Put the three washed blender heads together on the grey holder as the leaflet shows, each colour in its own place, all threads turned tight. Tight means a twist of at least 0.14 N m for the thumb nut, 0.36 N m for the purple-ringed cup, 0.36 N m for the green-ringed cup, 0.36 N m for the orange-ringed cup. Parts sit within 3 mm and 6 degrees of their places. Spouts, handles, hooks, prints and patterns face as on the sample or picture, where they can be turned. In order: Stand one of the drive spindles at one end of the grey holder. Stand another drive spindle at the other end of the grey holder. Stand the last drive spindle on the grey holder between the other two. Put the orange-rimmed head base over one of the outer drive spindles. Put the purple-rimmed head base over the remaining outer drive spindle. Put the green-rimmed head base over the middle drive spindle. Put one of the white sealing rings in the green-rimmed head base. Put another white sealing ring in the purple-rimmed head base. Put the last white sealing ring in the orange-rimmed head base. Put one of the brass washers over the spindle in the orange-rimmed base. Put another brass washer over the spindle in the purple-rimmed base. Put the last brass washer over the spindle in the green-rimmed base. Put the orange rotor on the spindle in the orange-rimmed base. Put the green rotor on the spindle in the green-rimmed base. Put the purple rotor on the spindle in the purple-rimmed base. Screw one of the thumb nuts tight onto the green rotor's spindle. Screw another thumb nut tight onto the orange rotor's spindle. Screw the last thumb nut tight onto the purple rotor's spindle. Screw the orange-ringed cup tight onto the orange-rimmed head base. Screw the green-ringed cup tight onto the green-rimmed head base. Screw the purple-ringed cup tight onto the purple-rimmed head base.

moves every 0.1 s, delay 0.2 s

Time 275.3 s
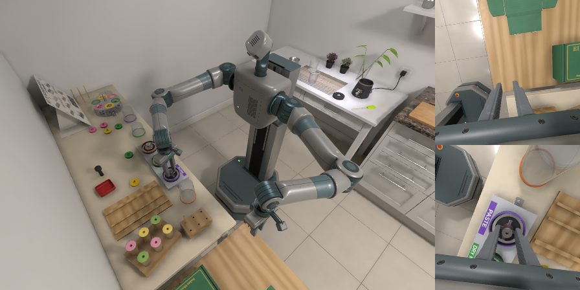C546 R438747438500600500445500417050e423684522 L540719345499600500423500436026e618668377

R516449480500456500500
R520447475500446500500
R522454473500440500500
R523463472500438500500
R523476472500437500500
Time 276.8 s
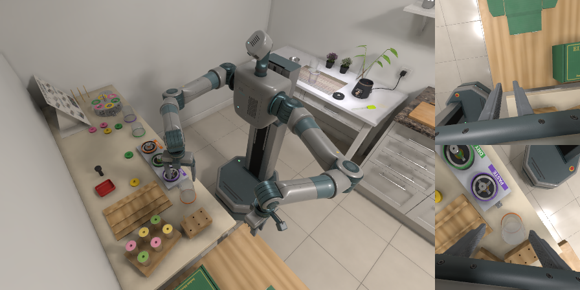C546 R461723407500600500600500509104e448667491 L540719345499600500423500436026e618668377

hold
hold
hold
hold
hold
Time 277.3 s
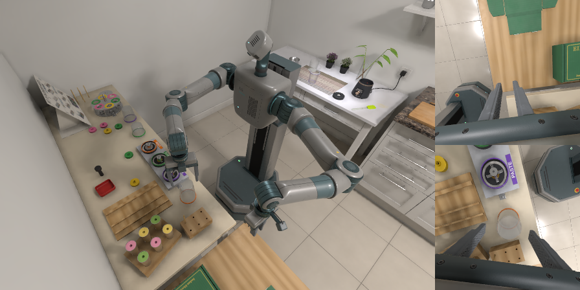C546 R463723405500600500597500524104e450667490 L540719345499600500423500436026e618668377

R502505503
R504512503
R504518503
R503521502
R501522502
R500523502
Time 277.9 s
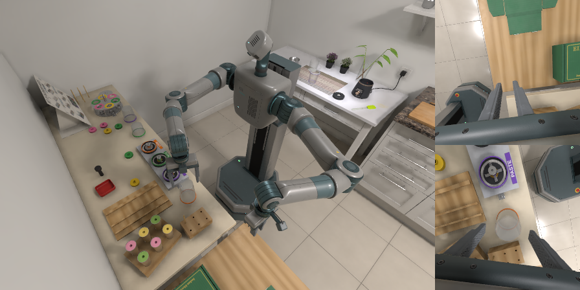C546 R463727406500600500597500524104e450670490 L540719345499600500423500436026e618668377

R500522502
R500519502
R501513502
R501507502500500500460
R501502502500500500460
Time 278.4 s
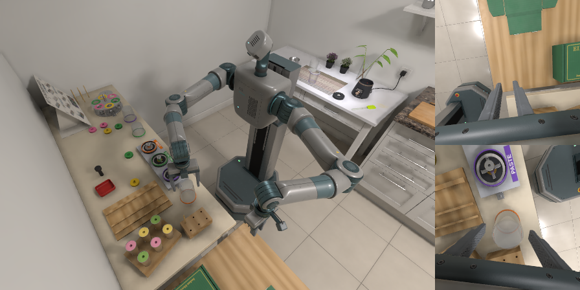C546 R463737406500600500597500524104e449675490 L540719345499600500423500436026e618668377

R500499502500500500460
R500499502500500500490
R500499502500500500490
R500499502500500500490
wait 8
R500490503 L494499509499504499500
R498480505500498501500 L487500517498508498500
R491466514500490501500 L475502531495515497500
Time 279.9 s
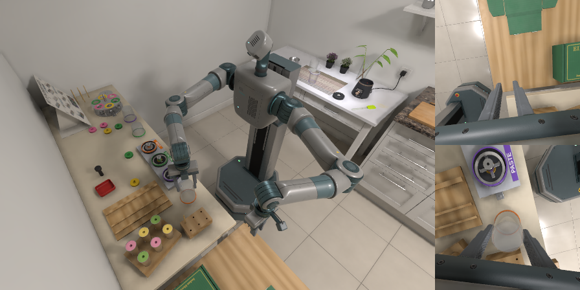C546 R463737406500600500597500524072e449675490 L539719346500600500422500437026e617668377

R481458525500479500500 L465503544493521496500
R469455541500467500500 L454504556491528496500e462496494
R460456553500456499500 L447504564490532496500e454495494
R452462562500449499500 L443505568489534496500e447494495
R449469566501444499500 L442506569489534497500e439494498
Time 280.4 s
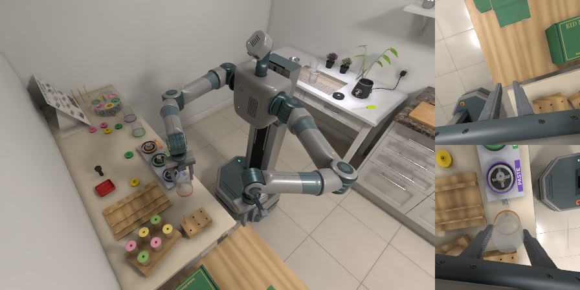C546 R455722416499600500585501553072e439667500 L525721362503599490407499463026e606666375

R447479569501442500500e458485565 L442506569489535498500
R446486571501440500500 L441505569488535500500
R445493572501440500500 L440505570488535501500
R446499573501439500500 L438505572488535502500
R445503572500439500500 L437506572489535503500
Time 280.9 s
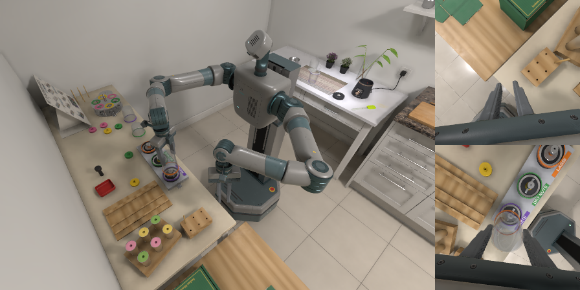C546 R436714440500600500530500595072e421662526 L503723386499597474400500505026e581664375

R445506572500439500500 L437507572489535504540
R445507572501439500500 L438507572490535506540
R446508571501440500500 L437508573490535507540e434503525
R450506565500444500500 L437508573491535508540
R456506558500450500500 L437510573491535509532
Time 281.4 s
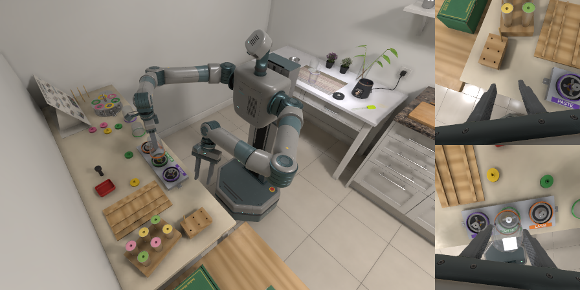C546 R413716468500600500449501586072e412666555 L478726414479591464414500551078e552664382

R466505545500461501500 L438511574492535510500
R476503533501471501500 L438512574493533511500
R487501519501483501500 L439512574494529511500
L439513573494525512500
L439513572495519513500
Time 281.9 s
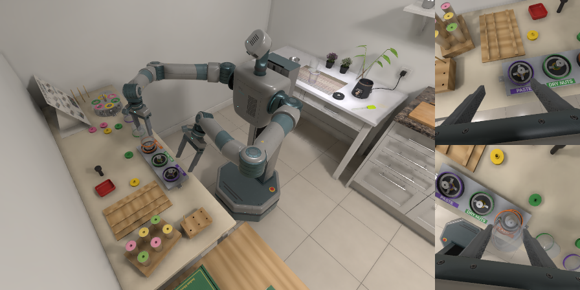C546 R397719488501600500409501541072e410669571 L449731446450582471450500587110e529668395

L439515571495513514500
R501498500 L440515570495507515500
L441515569495504515500
L445513565496502515500
L451512557496500514500
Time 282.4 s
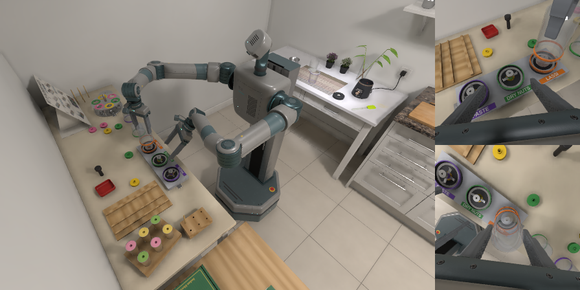C546 R396719489500600500408500539072e410669571 L427737472434571476467501594110e507677416

L462509544497500511500
L473506531498500508500
L485503517
L493501508500500503500
hold
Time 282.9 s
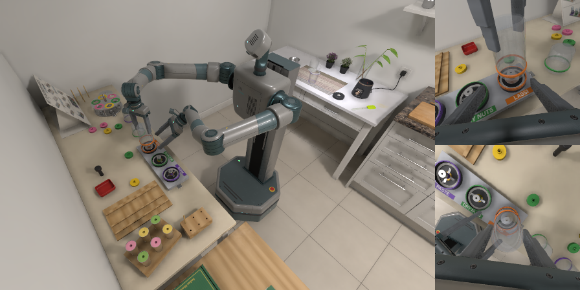C546 R396719489500600500408500539072e410669571 L410741492424559473467501595110e496684436

hold
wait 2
L502499499
hold
R503498499
R503498498
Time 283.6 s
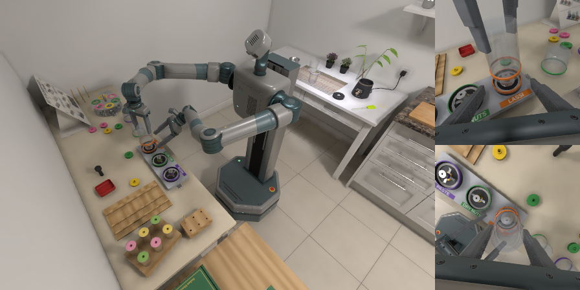C546 R396719489500600500408500539072e410669571 L408742493423557473468500595110e496684436

hold
hold
hold
L496503498
L490507496
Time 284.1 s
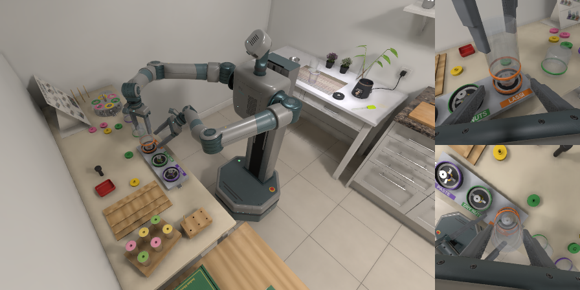C546 R397719489500600500408500539072e410669571 L408742493423557473468500595110e496684436

L483512494
L479515493
L478517492
R502500500 L478517492
R502506500 L480515492
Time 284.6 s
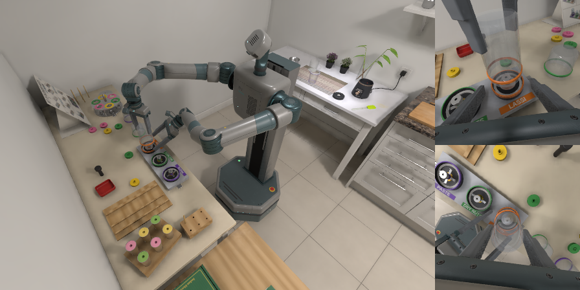C546 R397719489500600500408500539072e410669571 L402747491423558473467500595110e496687438

R502513501 L484512493
R502518501 L490507496
R502519501 L495503498500500500460
R502517500 L499500499500500500460
R502512500499500501500 L501499500500500500460
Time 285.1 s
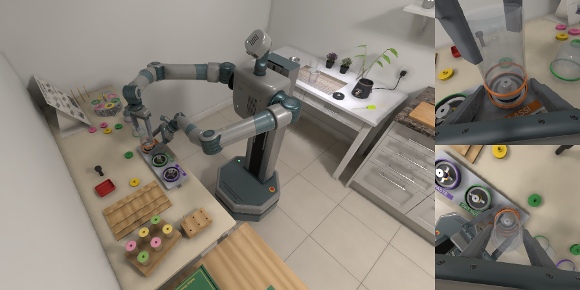C546 R397724489500600500408500539072e410671571 L395752488423558473467500595110e495690440

R502509500 L502499500500500501490
R502507500 L501499500500500501490
R502505500 L501499500500500500490
hold
hold
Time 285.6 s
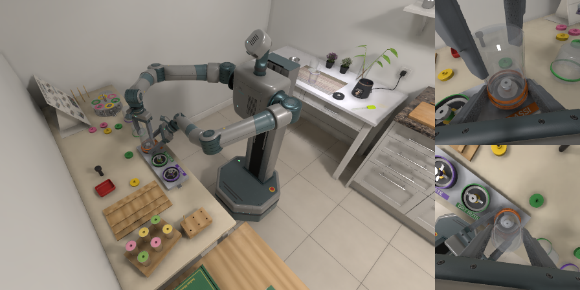C546 R397729489500600500408500539072e409674572 L395752488423557473467500595092e495690440

hold
R501500500500523500504
R501500500500546500500e500500497
R501500500500564500500 Le500504501
R502500500500571500500
R502500500500574500500e500501497
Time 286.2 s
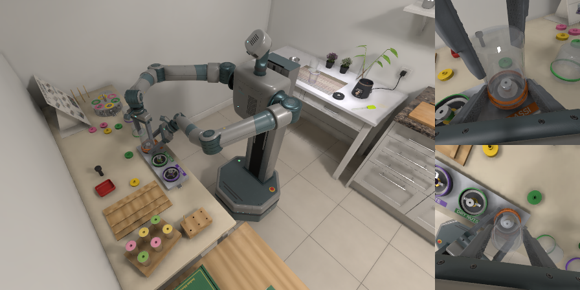C546 R397729489500600500422500563072e410674572 L395752488423557473467500595092e495690440

R502500500500575500500
R502500500500575500500
R502500500500575500500
R502500500500575500500e500501499
R502500500500576500500
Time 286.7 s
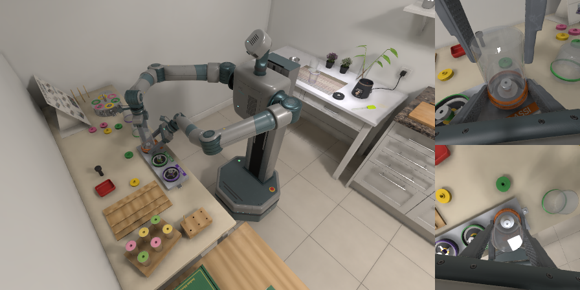C546 R397729489500600500513500599072e409674572 L395752488423557473467500595092e495690440

R502500500500576500500
R502500500500575500500
R502500500500575500500
R502500500500575500500e500500499 Le500501500
R502500500500575500500
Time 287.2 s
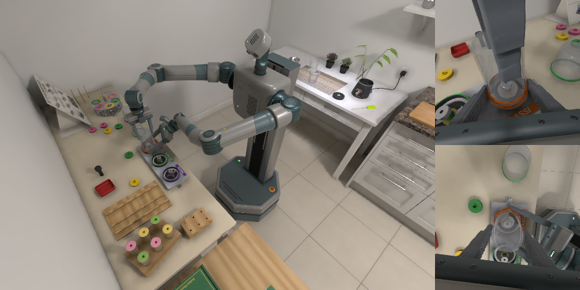C546 R397729489500600501596500529072e410674572 L395752488423558473467500595092e495690440

R502500500500575500500
R502500500500576500500
R502500500500576500500
R501500500500575500500
R501500500500575500500
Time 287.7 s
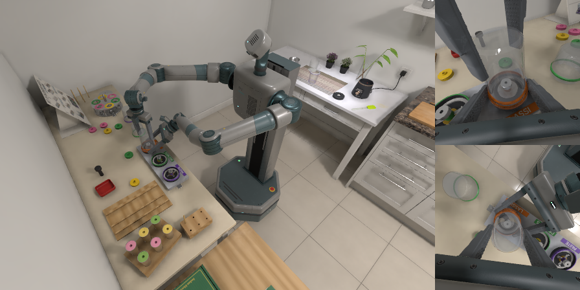C546 R397729489501600500574500432072e410674572 L395752488423558473467500595092e495690440

R501501500500575500500
R501501500500576500500e500499499 Le500502501
R502501500500576500500
R502501500500572500500
R502500500500552500500
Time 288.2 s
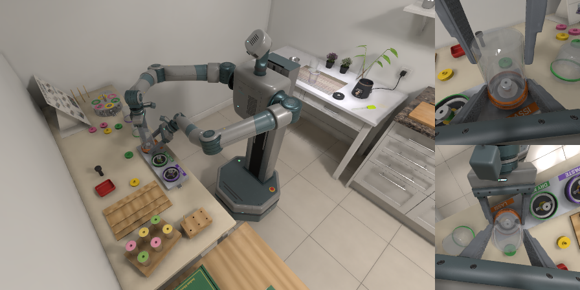C546 R397729489500600500489500401072e410674572 L395752488423558473467500595092e495690440

hold
R501500500500514500504
hold
hold
hold
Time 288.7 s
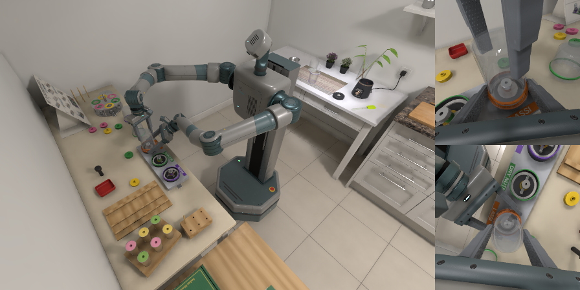C546 R397730489500600499440500420072e409674572 L395752488422558475470500595092e496690439

hold
hold
R501501500501502500526 L502499500500497501518
hold
R501500500500502500500
hold
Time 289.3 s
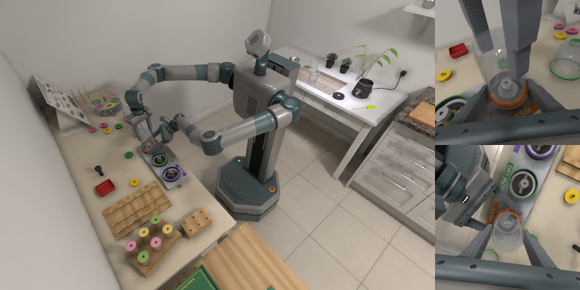C546 R397730489500600500439500421097e410674572 L395752488422557475469500595109e495690439

R502493500 L505496500500499500500
R502485500 L511491503
R502471500 L522483506
R502455500 L535474510
R499447504500491500507e502468498 L547470501500498500500
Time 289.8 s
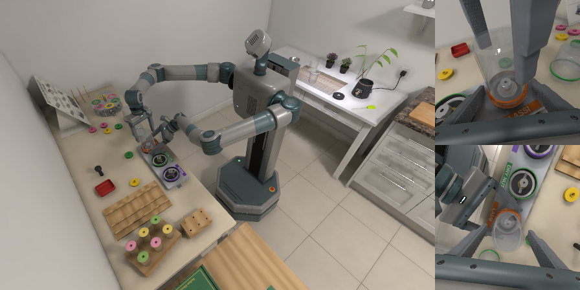C546 R397727489501600500438500422098e410673572 L398750489423557473467500594110e495689439

R493448513500474500500e503464505 L555472482500494500500
R487459521500458500500 L557480463500487500500
R483473527500447500500e502481518 L555491451500478500500e508485480
R481485529500442500500e502486521 L546498453500474500500e500476494
R480491531500439501500e502491522 L535502461499476500500e496473506
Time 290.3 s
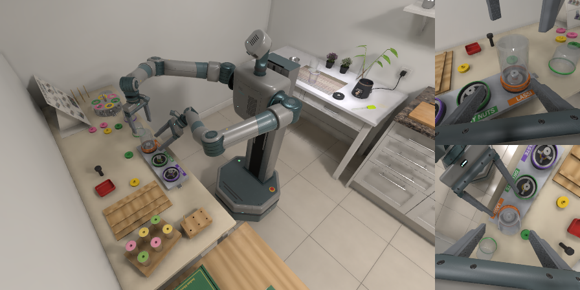C546 R394710493501600500463500407105e410661575 L415741484425557467460499592110e499683430

R480493531500438501500e502497521 L524502473499482499500e495478508
R481494531500438501500e501500518 L515501484499489499500e495487506
R481496530500438500500
R481500530500438500500
R481509531500438500500 L502499498500499500500
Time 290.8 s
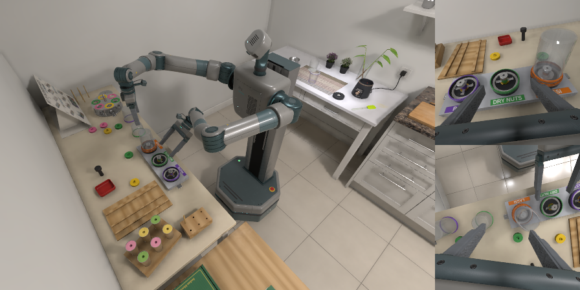C546 R386707505500600500544500410105e411659585 L427742472436557449438500578110e498675431

R481521531500438501500
R481532531500438501500
R481542530500438501500
R482547529500442500500 L501499500
R484550526500448500500
